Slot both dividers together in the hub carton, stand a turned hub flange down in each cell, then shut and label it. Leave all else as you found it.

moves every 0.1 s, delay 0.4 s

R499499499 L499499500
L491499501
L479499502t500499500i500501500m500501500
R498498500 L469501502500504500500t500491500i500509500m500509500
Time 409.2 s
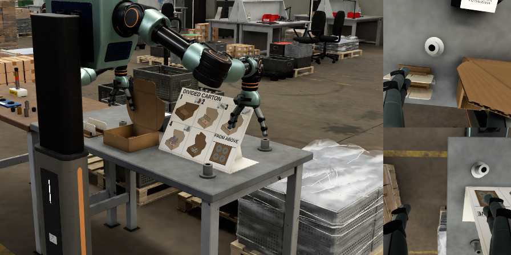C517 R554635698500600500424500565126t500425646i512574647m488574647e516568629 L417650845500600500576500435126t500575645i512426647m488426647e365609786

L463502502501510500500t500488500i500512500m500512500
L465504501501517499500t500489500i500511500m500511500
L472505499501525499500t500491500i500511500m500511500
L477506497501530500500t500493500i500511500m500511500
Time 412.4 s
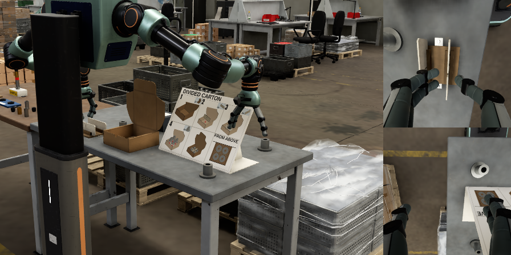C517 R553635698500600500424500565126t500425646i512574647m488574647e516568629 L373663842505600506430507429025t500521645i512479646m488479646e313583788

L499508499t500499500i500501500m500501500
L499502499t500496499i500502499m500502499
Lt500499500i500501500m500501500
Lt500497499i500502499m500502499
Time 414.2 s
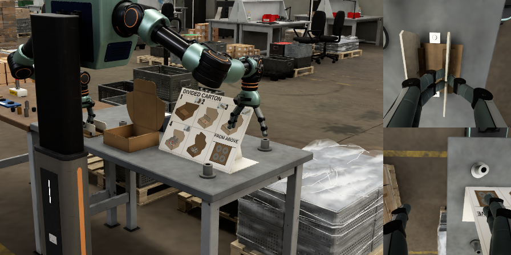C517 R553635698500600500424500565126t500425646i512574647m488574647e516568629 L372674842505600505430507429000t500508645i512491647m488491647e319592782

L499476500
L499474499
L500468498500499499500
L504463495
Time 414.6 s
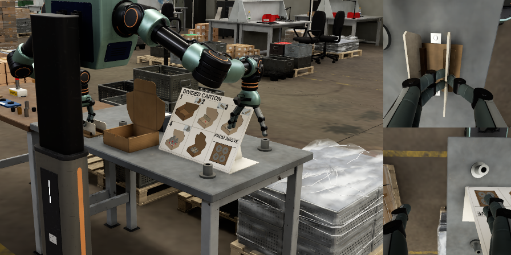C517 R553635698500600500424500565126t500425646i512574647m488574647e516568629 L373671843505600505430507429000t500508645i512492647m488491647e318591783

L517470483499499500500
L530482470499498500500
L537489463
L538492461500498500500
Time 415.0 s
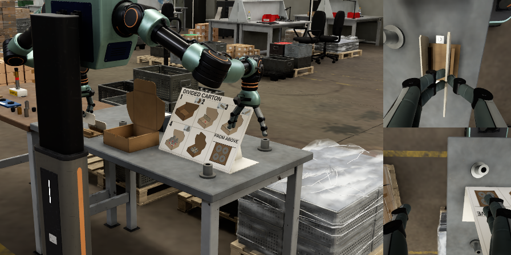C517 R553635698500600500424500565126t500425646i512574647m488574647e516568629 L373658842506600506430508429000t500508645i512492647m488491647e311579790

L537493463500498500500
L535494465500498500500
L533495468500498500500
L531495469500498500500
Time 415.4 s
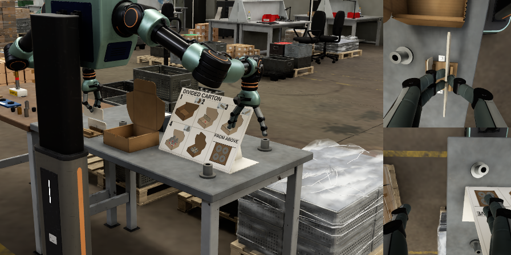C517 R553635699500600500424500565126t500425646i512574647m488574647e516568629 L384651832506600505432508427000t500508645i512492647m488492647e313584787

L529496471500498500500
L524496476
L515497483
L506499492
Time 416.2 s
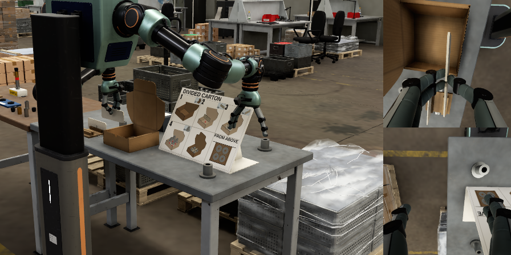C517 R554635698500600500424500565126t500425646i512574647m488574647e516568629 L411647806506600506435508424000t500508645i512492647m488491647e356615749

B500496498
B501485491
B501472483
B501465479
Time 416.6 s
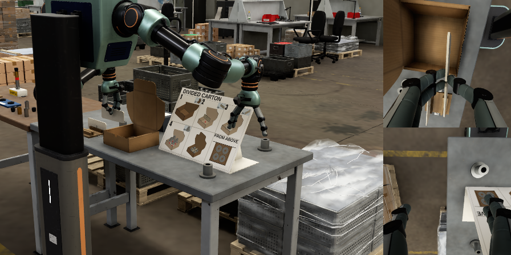C517 R553635698500600500424500565126t500425646i512574647m488574647e516568629 L411647806505600505436507424000t500508645i512492647m488491647e357615749

B501470482
L501498497 B501483490
hold
hold
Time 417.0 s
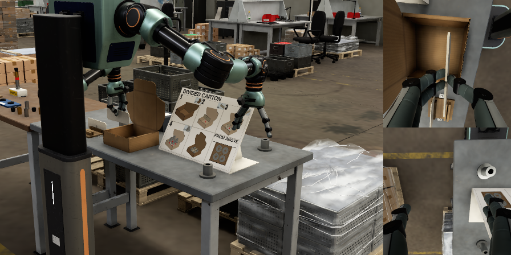C517 R558634689500600499426501568126t500425646i512574647m488574647e518568622 L420648802506600505433507426000t500508645i512492647m488491647e363615746

hold
hold
hold
hold
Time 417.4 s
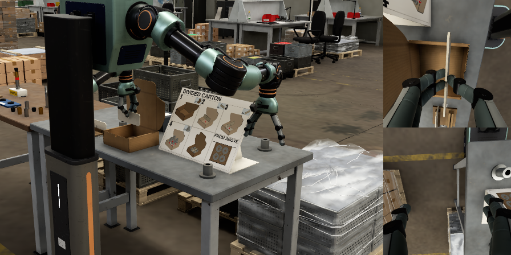C517 R566636678499600501428499570126t500425646i512574647m488574647e522568613 L431647794505600506431507428000t500508645i512492647m488491647e371615742

hold
hold
hold
L503507506
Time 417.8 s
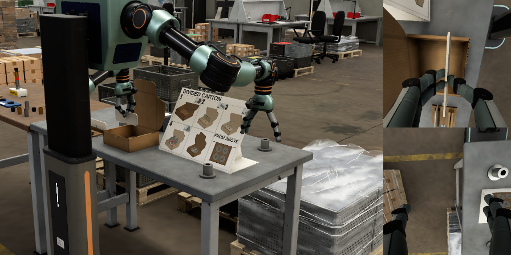C517 R564635680500600500428500570126t500425646i512574647m488574647e522568613 L428647797506600505431507428000t500508645i512492647m488491647e371615742

R499499499 L511514509500501500500
L514514509
L510512507
R499499500 L505506504
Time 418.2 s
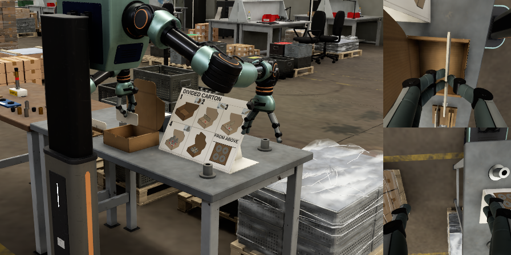C517 R564635680500600500428500569126t500425646i512574647m488574647e522568613 L429648797506600505431507428000t500508645i512492647m488491647e371615742

hold
hold
L498500500
L498501501
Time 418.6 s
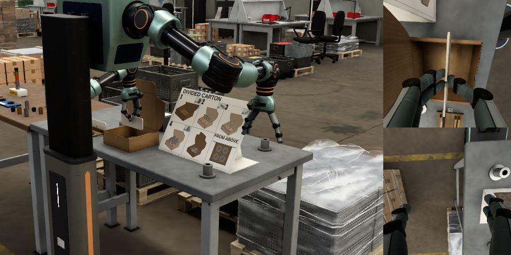C517 R565635680500600500428500570126t500425646i512574647m488574647e522568613 L434654800505600505431507428000t500508645i512492647m488491647e376616744

L495508509500500501500
L492516516499500502500
L492521515499500502500
L494524509
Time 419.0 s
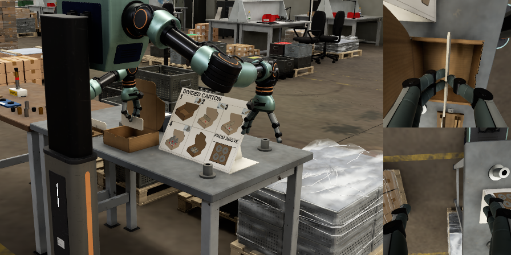C517 R564635680500600500428500570126t500425646i512574647m488574647e522568613 L434654801505600505431507428000t500508645i512492647m488491647e376616743

L497525502
L498524499500501500500
L499522499
L499520500
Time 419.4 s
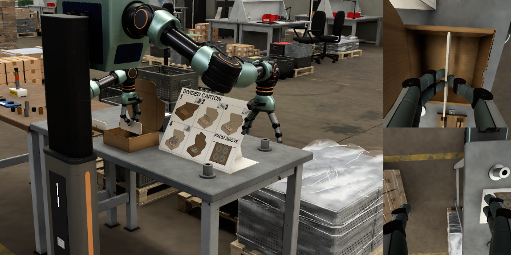C517 R564635680500600500428500570126t500425646i512574647m488574647e522568613 L432661806503600504431505428000t500508645i512492647m488491647e373616749

L499513500
L499508500
L499503500
Lt500496499i500503499m500503499
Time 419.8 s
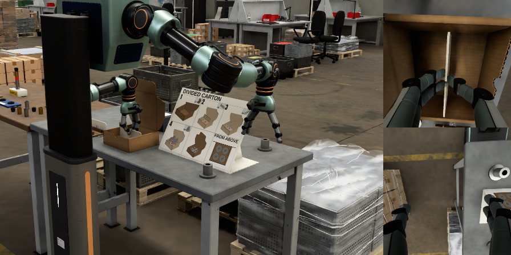C517 R564635680500600500428500570126t500425646i512574647m488574647e522568613 L431672806502600504430504429000t500508645i512492647m488491647e373616748

Lt500499500i500501500m500501500
Lt500501500i500499500m500499500
Lt500502500i500498500m500498500
Lt500504500i500496500m500496500
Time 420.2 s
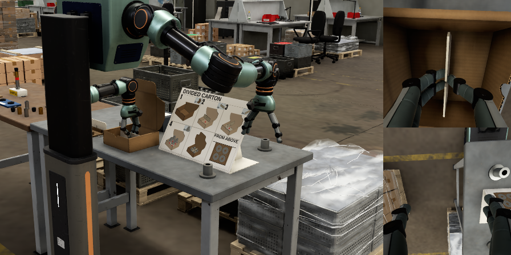C517 R564635680500600500428500570126t500425646i512574647m488574647e522568613 L431675806503600504430505429000t500508645i512492647m488491647e373616748

Lt500505500i500495500m500495500
Lt500506500
Li500497500
hold
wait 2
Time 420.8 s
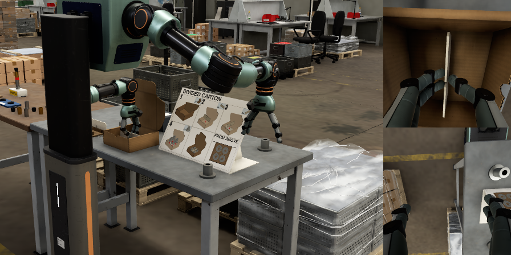C517 R564635680500600500428500570126t500425646i512574647m488574647e522568613 L431675806503600504430504429006t500511646i512488647m488488647e373616748

hold
L499499500501500499500
L498499500502500498500t500495500i500505500m500505500
Li500506500m500506500
L498500499t500494500
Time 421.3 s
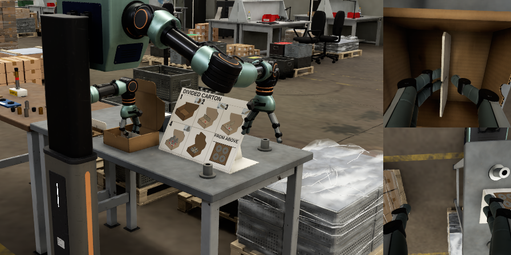C517 R564635680500600500428500570126t500425646i512574647m488574647e522568613 L431675806503600504430504429013t500516646i512485647m488485647e373616748

Lt500494500i500506500m500506500
Lt500495500i500506500m500506500
Lt500498499i500502499m500502499
Lt500498499i500502499m500502499
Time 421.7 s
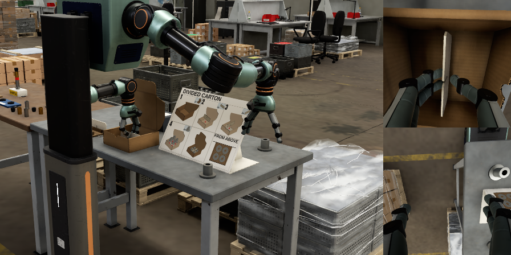C517 R564635680500600500428500570126t500425646i512574647m488574647e522568613 L431675806504600505430507429007t500513646i512488647m488488647e372616747

Lt500499499i500500499m500500499
Lt500501500i500499500m500499500
Lt500502500i500497500m500497500
Lt500504500i500496500m500496500
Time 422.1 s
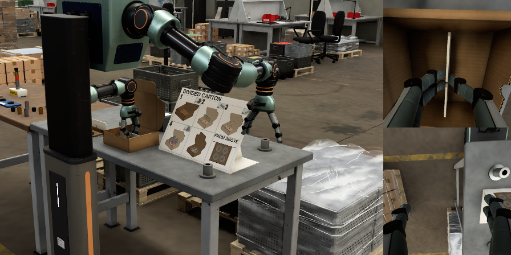C517 R564635680500600500428500570126t500425646i512574647m488574647e522568613 L431675806504600505430507429000t500509646i512492648m488492648e372616747

Lt500505500i500495500m500495500
Lt500505500i500494500m500494500
Li500496500m500496500
hold
hold
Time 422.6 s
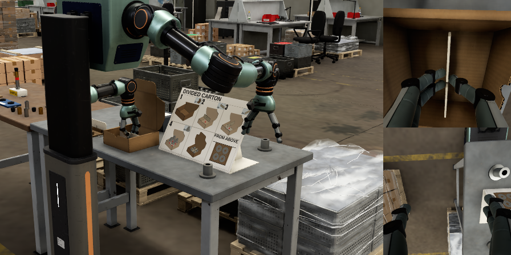C517 R564635680500600500428500570126t500425646i512574647m488574647e522568613 L431675806504600505430507429006t500512646i512489647m488489647e372616747

hold
hold
hold
L499492500
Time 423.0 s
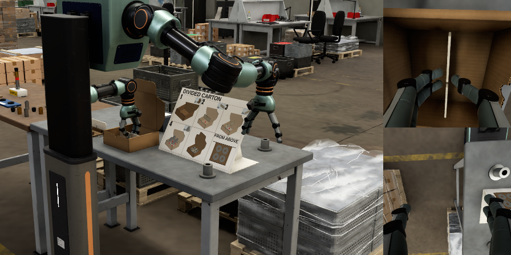C517 R564635680500600500428500570126t500425646i512574647m488574647e522568613 L431675806504600505430507429014t500516646i512485647m488485647e372616747

L499485500
L499482500
L498480501t500503499i500497499m500497499
L495474504t500508499i500493499m500492499
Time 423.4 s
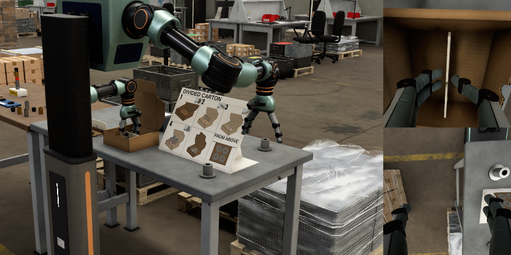C517 R564635680500600500428500570126t500425646i512574647m488574647e522568613 L431675806504600505430507429014t500516646i512484647m488485647e372616747

L490470509i500493500
L479475521
L469484532
L463489537
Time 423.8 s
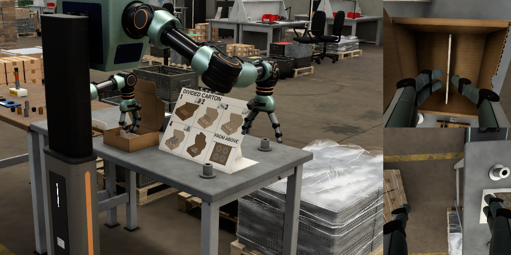C517 R564635680500600500428500570126t500425646i512574647m488574647e522568613 L431667806504600505430507429016t500517646i512484647m488484647e371616748

L462492538499500499500
L462495538
L463499538
L463503537
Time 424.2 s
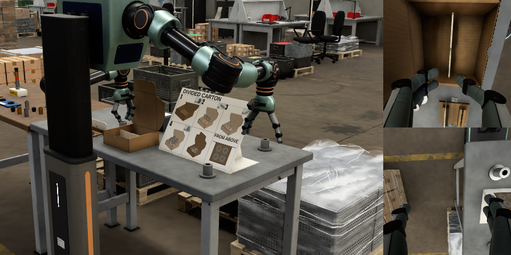C517 R564635680500600500428500570126t500425646i512574647m488574647e522568613 L421657817504600506430507429029t500524645i512478647m488477646e359611762

L463506537
L465508536
L467509534
L474507526501500499500
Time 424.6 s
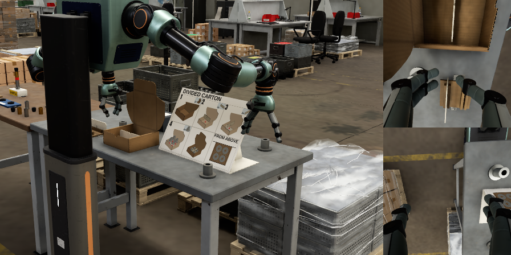C517 R564635680500600500428500570126t500425646i512574647m488574647e522568613 L404656833505600505430507429030t500524645i512478647m488477646e340594781

L480505518
L489502509
hold
hold
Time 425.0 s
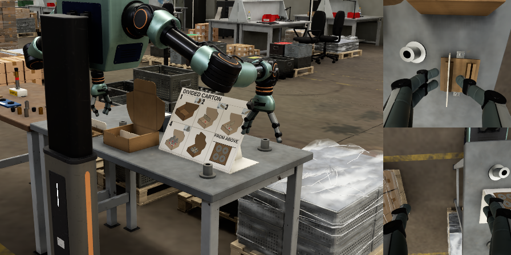C517 R564635680500600500428500570126t500425646i512574647m488574647e522568613 L390660849505600505430507429030t500524645i512478647m488477646e334583789

hold
hold
hold
L500500499
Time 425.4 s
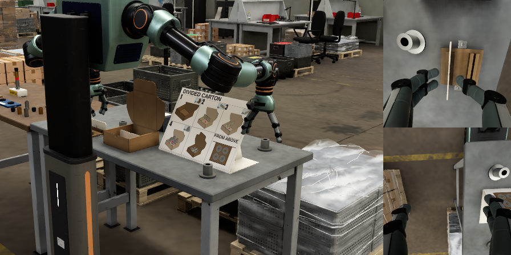C517 R564635680500600500428500570126t500425646i512574647m488574647e522568613 L386661852506600505430508429030t500524645i512478647m488477646e333581791

hold
hold
hold
L492504506503500504500t500496501i500506500m500508501
L485509513506500507500m500509501
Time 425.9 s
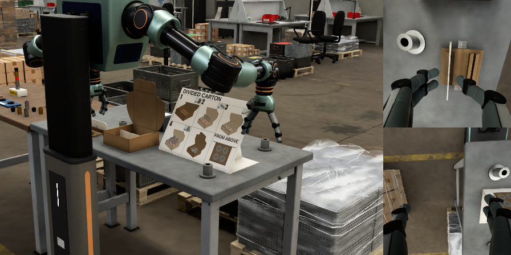C517 R564635680500600500428500570126t500425646i512574647m488574647e522568613 L386661852506600505430508429030t500524645i512478647m488477646e333581790

L483512515508500508500t500496500m500505500
L484514514508500507500t500494500i500505500m500505500
L489514509505500505500t500497499i500502499m500503499
L494515504t500494498i500504498m500505498
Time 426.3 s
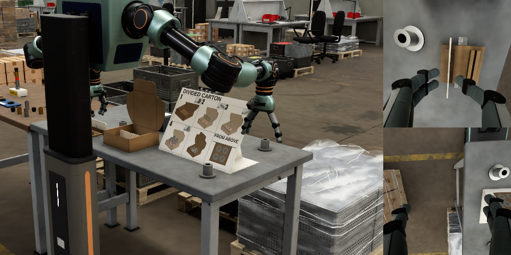C517 R564635680500600500428500570126t500425646i512574647m488574647e522568613 L384663854502600508430507429026t500523646i512479647m488479647e334582790

L498516501501500501500t500499500i500501500m500501500
L499514500t500496499i500503499m500503499
L500508499t500495498i500505499m500504499
Lt500499500i500500501m500501500
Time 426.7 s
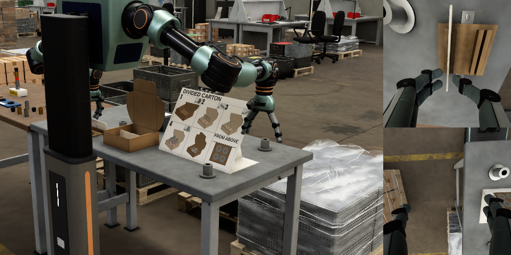C517 R564635680500600500428500570126t500425646i512574647m488574647e522568613 L378669859493598516429507430015t500517645i512485646m488485647e337588788

L499499499t500498500i500501500m500502500
Lt500500502i500501501m500501501
Lt500498502i500504501m500503501
Lt500497501m500503501
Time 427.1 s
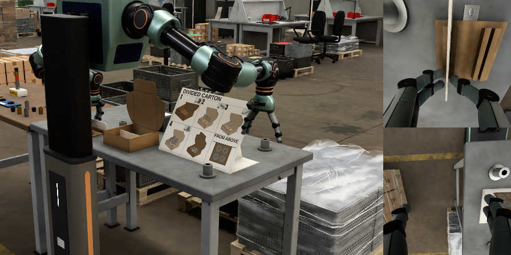C517 R564635680500600500428500570126t500425646i512574647m488574647e522568613 L378674860493598517429507430007t500513644i512488645m488489645e341592786

Lt500495500i500505500m500504500
Lt500494500i500506500m500505500
Lt500499499i500502499m500501499
Lt500496498i500503498m500503498
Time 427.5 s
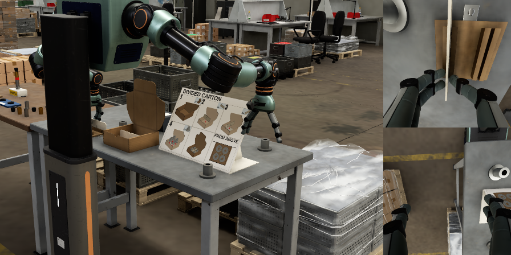C517 R564635680500600500428500570126t500425646i512574647m488574647e522568613 L378674860493598517429507430005t500512646i512490647m488490647e341592786

Lt500493496i500506497m500506497
hold
hold
L499490500t500493497
